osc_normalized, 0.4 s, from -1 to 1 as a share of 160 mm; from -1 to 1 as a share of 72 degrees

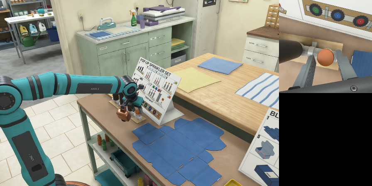R 582 -209 67, 37 0 -93, 0 -100 0, 41. Base. Camera -327 -784 793, 74 45 -49, 50 -87 -4

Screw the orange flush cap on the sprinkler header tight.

[-0.001, -0.011, 0.000, -0.003, 0.007, 0.302, 0.26, 0.000, 0.000, 0.000]
